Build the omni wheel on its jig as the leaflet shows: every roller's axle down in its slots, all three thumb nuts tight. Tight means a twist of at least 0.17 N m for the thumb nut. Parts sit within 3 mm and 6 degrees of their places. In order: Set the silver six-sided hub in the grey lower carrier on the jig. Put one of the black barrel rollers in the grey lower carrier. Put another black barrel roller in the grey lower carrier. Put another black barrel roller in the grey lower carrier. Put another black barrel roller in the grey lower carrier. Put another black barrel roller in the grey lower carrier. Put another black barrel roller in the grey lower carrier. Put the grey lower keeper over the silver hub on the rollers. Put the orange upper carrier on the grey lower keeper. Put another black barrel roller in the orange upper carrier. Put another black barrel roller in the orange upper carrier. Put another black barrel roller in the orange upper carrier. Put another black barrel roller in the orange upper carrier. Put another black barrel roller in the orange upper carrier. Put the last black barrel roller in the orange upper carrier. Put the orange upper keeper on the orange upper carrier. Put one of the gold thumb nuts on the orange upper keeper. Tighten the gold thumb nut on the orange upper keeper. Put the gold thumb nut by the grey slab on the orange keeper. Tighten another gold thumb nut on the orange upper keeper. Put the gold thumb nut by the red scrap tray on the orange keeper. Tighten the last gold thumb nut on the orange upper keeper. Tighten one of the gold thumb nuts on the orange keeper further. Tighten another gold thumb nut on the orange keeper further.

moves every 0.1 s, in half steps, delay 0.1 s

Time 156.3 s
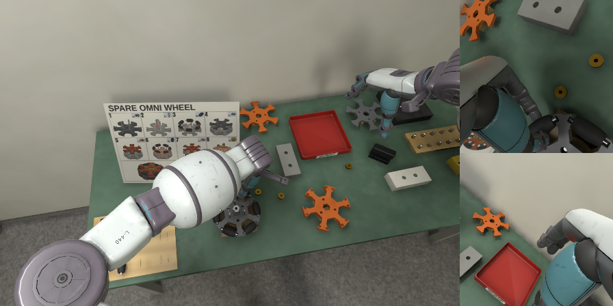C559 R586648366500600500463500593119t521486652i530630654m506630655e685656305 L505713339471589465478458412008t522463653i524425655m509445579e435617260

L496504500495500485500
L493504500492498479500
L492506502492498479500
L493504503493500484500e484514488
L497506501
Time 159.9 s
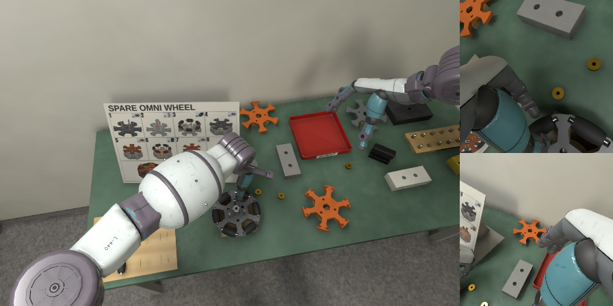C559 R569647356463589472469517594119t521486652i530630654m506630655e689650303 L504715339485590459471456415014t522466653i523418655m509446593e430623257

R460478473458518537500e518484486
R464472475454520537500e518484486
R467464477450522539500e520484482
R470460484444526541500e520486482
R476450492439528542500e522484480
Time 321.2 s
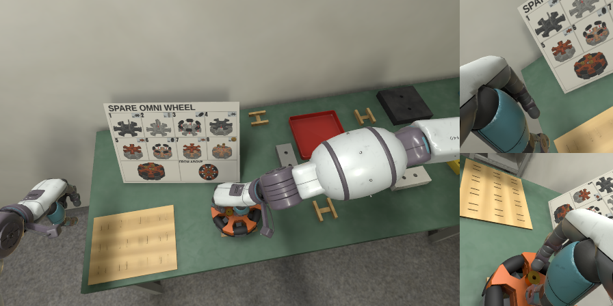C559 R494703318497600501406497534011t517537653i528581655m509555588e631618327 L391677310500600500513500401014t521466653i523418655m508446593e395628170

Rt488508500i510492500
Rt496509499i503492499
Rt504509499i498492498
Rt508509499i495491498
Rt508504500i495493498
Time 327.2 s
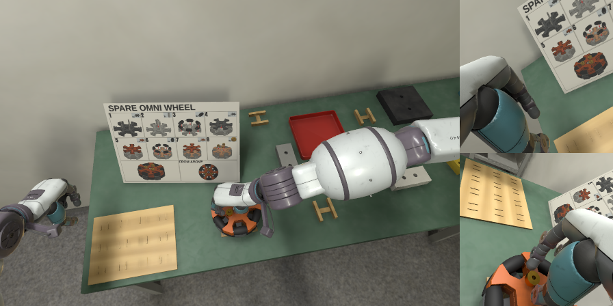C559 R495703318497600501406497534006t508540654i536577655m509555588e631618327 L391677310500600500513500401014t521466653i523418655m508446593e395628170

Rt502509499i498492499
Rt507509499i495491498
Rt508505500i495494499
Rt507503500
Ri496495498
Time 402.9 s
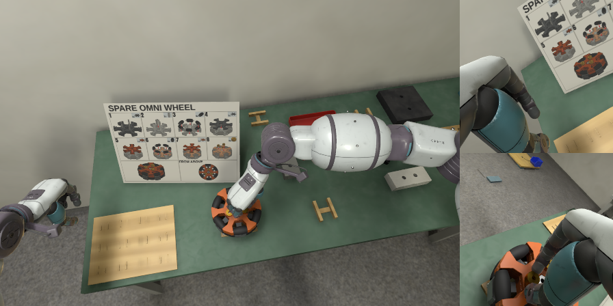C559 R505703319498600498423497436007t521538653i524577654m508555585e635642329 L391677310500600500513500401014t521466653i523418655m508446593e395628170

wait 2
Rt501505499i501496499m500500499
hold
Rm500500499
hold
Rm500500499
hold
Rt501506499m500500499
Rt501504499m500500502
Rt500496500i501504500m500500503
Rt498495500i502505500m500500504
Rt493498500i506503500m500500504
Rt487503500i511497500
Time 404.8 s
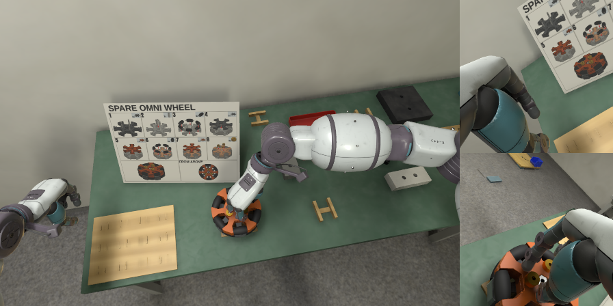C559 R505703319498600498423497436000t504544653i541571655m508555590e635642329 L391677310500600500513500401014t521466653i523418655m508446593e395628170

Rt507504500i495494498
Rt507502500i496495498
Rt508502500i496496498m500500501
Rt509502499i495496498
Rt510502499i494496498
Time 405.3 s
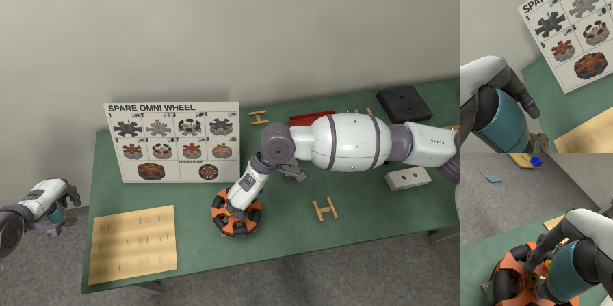C559 R505703319498600498423497436000t509546653i536571655m508556591e635642329 L391677310500600500513500401014t521466653i523418655m508446593e395628170

Rt510502498i493496497
Rt510504498i493495497
Rt510505498i494494498
hold
Rt504498500i498502500
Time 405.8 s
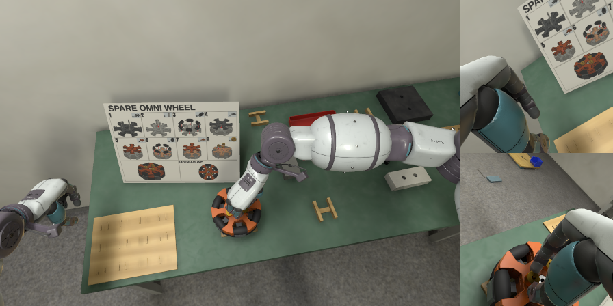C559 R505703319498600498423497436005t519540653i525576654m508556592e635642329 L391677310500600500513500401014t521466653i523418655m508446593e395628170

Rt502495500i499505500
Rt501495500i499505500
Rt496497500i504503500
Rt489501500i510499500
Rt484506500i515494500
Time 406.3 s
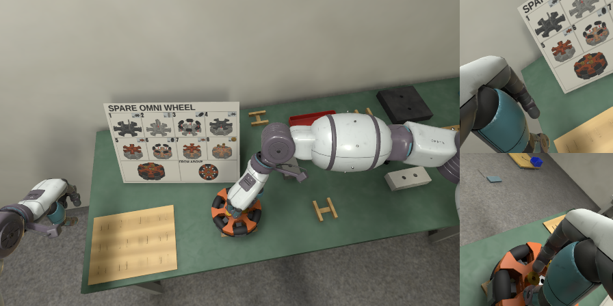C559 R505703319498600498423497436013t521535653i524580655m508556592e635642329 L391677310500600500513500401014t521466653i523418655m508446593e395628170

Rt486509500i513492500
Rt493509500i506492500
Rt502509500i499492499
Rt507509499i495491498
Rt508505500i495494498
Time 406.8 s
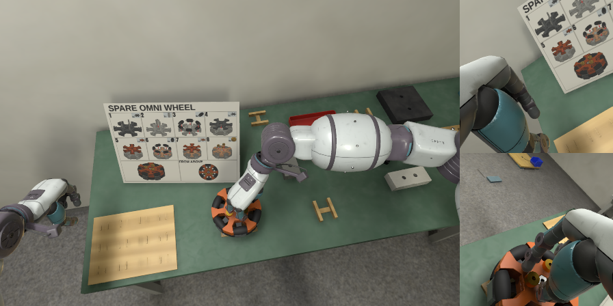C559 R505703319498600498423497436000t505545653i540570655m508556592e635642329 L391677310500600500513500401014t521466653i523418655m508446593e395628170

Rt506503500
Rt507502499i496496498
Rt508502499i495497498
Rt509502499i494497498
R500500500t510502499i493497498
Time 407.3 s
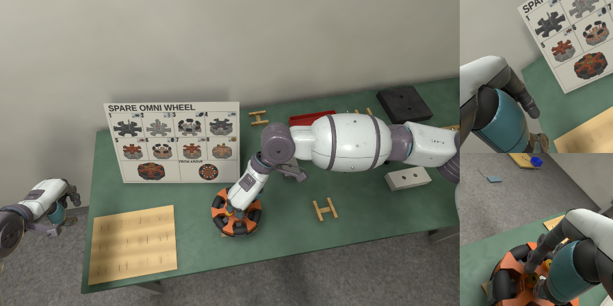C559 R505703319498600498423497436000t510545653i535571655m508556592e635642329 L391677310500600500513500401014t521466653i523418655m508446593e395628170

Rt511504498i493496497
Rt511505498i494495498
Rt510506498
Rt505498500i498501500
Rt503495500i499505500
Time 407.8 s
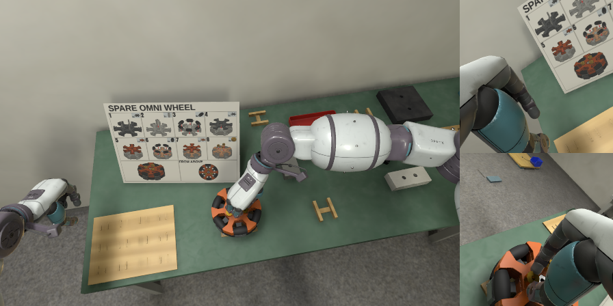C559 R505703319498600498423497436003t520541653i524575654m508556592e635642329 L391677310500600500513500401014t521466653i523418654m508446593e395628170

Rt502494500i499506500
Rt499496500i501504500
Rt492499500i508501500
Rt486504500i514496500
Rt484509500i514492500
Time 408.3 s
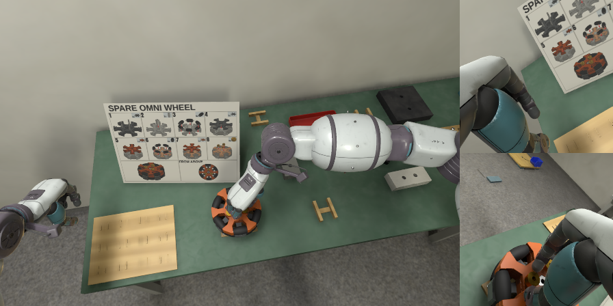C559 R505703319498600498423497436013t516535653i529580654m508556592e635642329 L391677310500600500513500401014t521466653i523418654m508446593e395628170

Rt490510500i509491500
Rt498509500i501492499
Rt506509499i496492498
Rt508508499i494492498
Rt507503500i496495499
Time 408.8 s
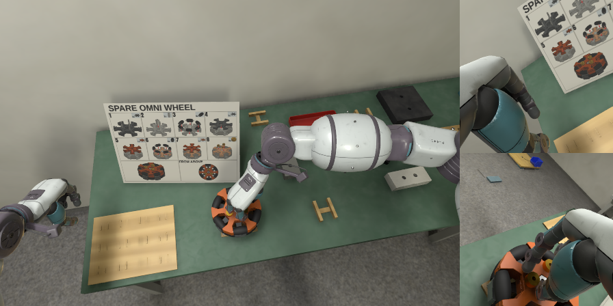C559 R505703319498600498423497436000t507548653i538569654m508556592e635642329 L391677310500600500513500401014t521466653i523418654m508446593e395628170

Rt507502500i496495498
Rt508502500i496496498
Rt509502499i495496498
Rt510502499i494496498
Rt511503498i493496497
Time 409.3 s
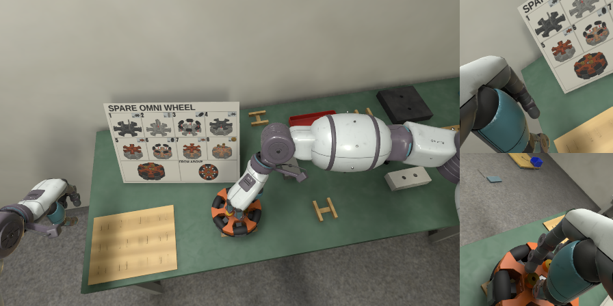C559 R505703319498600498423497436000t510545653i534572655m508556592e635642329 L391677310500600500513500401014t521466653i523418654m508446593e395628170

Rt510504498i493495497
Rt510506498i495494498
hold
Rt503496500i498504500
Rt502494500i499506500
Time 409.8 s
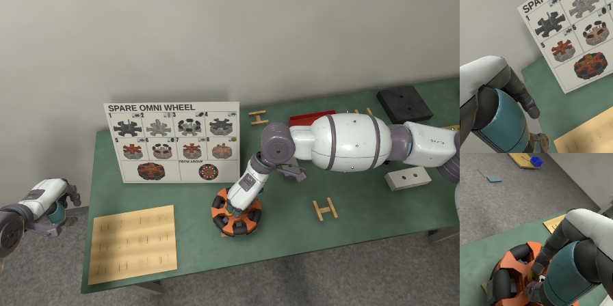C559 R505703319498600498423497436004t521541653i524575654m508556592e635642329 L391677310500600500513500401014t521466653i523418654m508446593e395628170

Rt500494500i499506500
Rt495497500i505503500
Rt488502500i512498500
Rt484508500i515493500
Rt487510500i512491500
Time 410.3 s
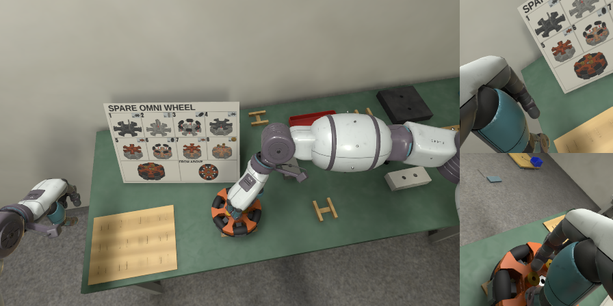C559 R505703319498600498423497436013t516535653i530580654m508556592e635642329 L391677310500600500513500401014t521466653i523418654m508446593e395628170

Rt495509500i504492500
Rt503509500i498492499
Rt507509499i494491498
Rt508505500i496494499
Rt506502500i496496499
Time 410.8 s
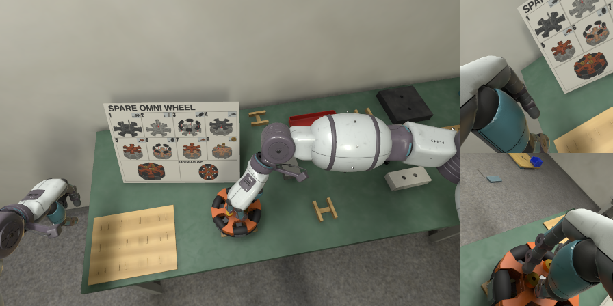C559 R505703319498600498423497436000t507548653i538569654m508556592e635642329 L391677310500600500513500401014t521466653i523418654m508446593e395628170

Rt507502499i496497498
Rt508502499i495497498
Rt510502499i494497498
Rt511503499i494497498
Rt512504498i494496497
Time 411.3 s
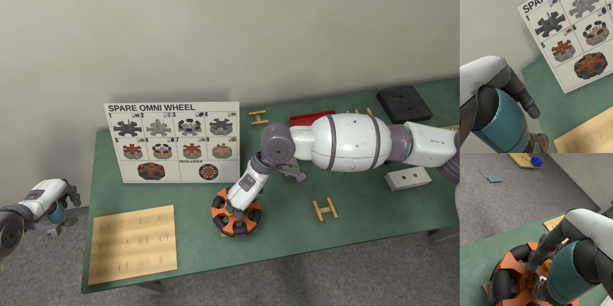C559 R505703319498600498423497436000t511544653i533572655m508556592e635642329 L391677310500600500513500401014t521466653i523418654m508446593e395628170

Rt511505498i494495498
Rt510506498
Rt504497500i497503500
Rt503495500i499505500
Rt502494500i499506500
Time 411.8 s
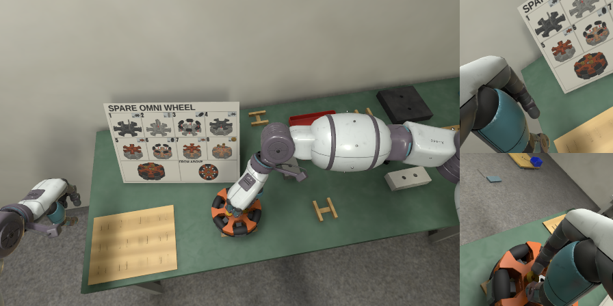C559 R505703320498600498423497436005t521540653i524575654m508556592e635642329 L391677310500600500513500401014t521466653i523418654m508446593e395628170

Rt498496500i502504500
Rt490500500i509500500
Rt484505500i514495500
Rt485509500i514491500
Rt492509500i508492500
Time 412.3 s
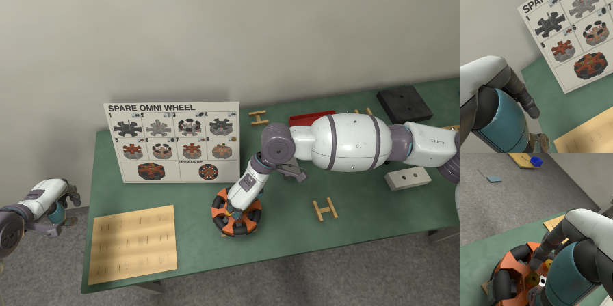C559 R505703319498600498423497436011t512536653i533579654m508556592e635642329 L391677310500600500513500401014t521466653i523418654m508446593e395628170

Rt500509500i500492499
Rt506509499i495492498
Rt508508499i495492498
Rt507503500i496495499
Rt507502500i496496498
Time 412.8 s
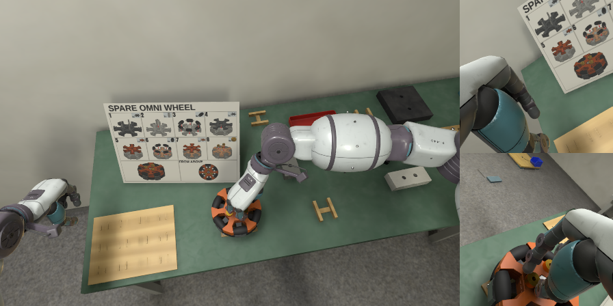C559 R505703319498600498423497436000t507548653i538569654m508556592e635642329 L391677310500600500513500401014t521466653i523418654m508446593e395628170

Rt508502500i495496498
Rt509502499i494496498
Rt510502499i493496498
Rt511503498i494496497
Rt510505498i494495497
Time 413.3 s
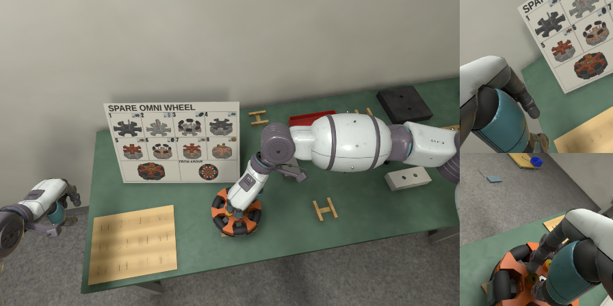C559 R505703319498600498423497436002t513543653i531574655m508556592e635642329 L391677310500600500513500401014t521466653i523418654m508446593e395628170

Rt510506498i496494498
hold
Rt503496500i499504501
Rt502494500i499506500
Rt499495500i500506500
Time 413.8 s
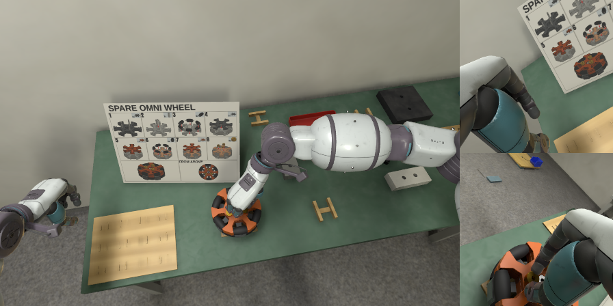C559 R505703319498600498423497436008t522538653i524577655m508556592e635642329 L391677310500600500513500401014t521466653i523418654m508446593e395628170

R500502500t493498500i506503500
Rt486503500i512497500
Rt484508500i515492500
Rt488510500i510491500
Rt497509499i503492499
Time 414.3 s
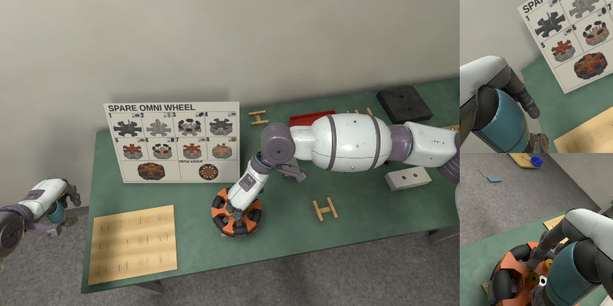C559 R505703319498600498423497436006t507539653i539575655m508556592e635642329 L391677310500600500513500401014t521466653i523418655m508446593e395628170

Rt504509499i497492498
Rt507508499i494492498
Rt507504500i496495499
Rt506502500i496496499
Rt507502500i496496498
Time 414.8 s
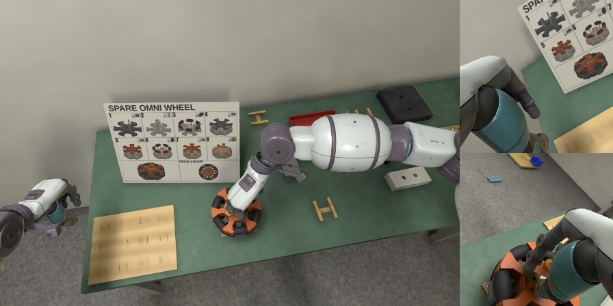C559 R505703319498600498423497436000t508547653i537569654m508556592e635642329 L391677310500600500513500401014t521466653i523418655m508446593e395628170

Rt509502499i495497498
Rt510502499i494497498
Rt511503499i493497498
Rt510503498i494497498
Rt509503498i495497498
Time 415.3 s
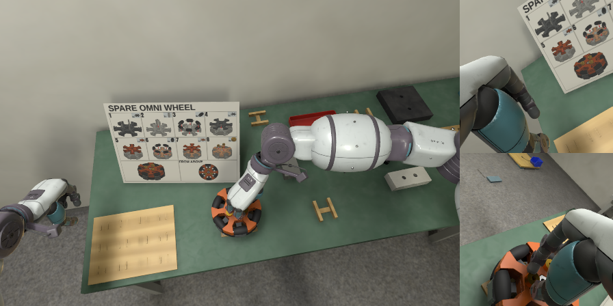C559 R505703319498600498423497436000t515544653i530572654m508556592e635642329 L391677310500600500513500401014t521466653i523418655m508446593e395628170

Rt508504498
Rt504496501i498504501
Rt502493501i499508501
Rt500493501i499508501
Rt495496500i503504500
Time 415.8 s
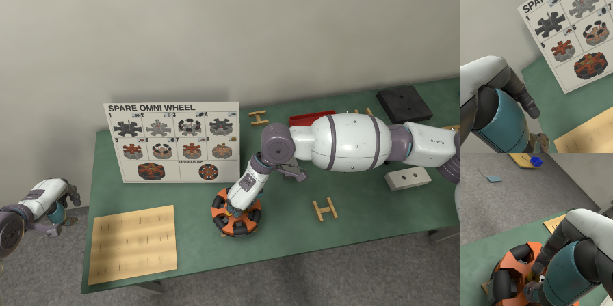C559 R505703319498600498423497436007t523539653i524577654m508556592e635642329 L391677310500600500513500401014t521466653i523418655m508446593e395628170

Rt488501500i510499500
Rt484506500i515494500
Rt485509500i513491500
Rt493509499i506492499
Rt501509499i498492499
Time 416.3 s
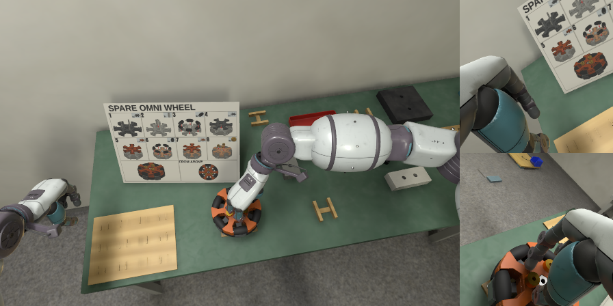C559 R505703319498600498423497436003t505541654i540574655m508556592e635642329 L391677310500600500513500401014t521466653i523418655m508446593e395628170

Rt507509499i495491498
Rt508505500i495494499
hold
Rt507502500i496496499
Rt508502499i496497498
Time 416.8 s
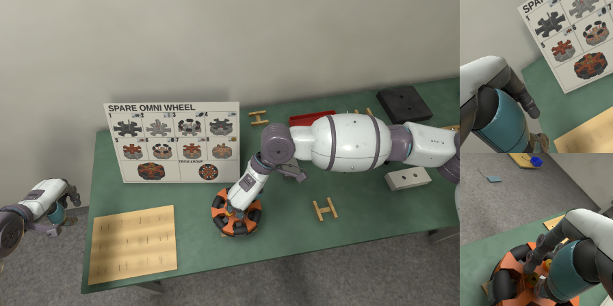C559 R505703319498600498423497436000t508547653i536569655m508556592e635642329 L391677310500600500513500401014t521466653i523418655m508446593e395628170

Rt509501499i494497498
Rt511502499i494497498
Rt512503499i493496498
Rt510503499i494497498
Rt509504498
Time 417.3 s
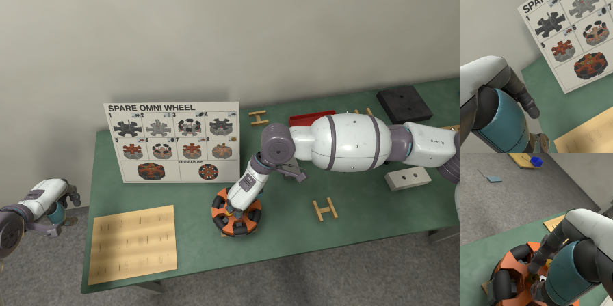C559 R505703319498600498424497436000t516544653i529572654m508556592e635642329 L391677310500600500513500401014t521466653i523418655m508446593e395628170

Rt506504498
Rt504501499i499499499
Rt503495500i499505500
Rt503492501i499507501
hold
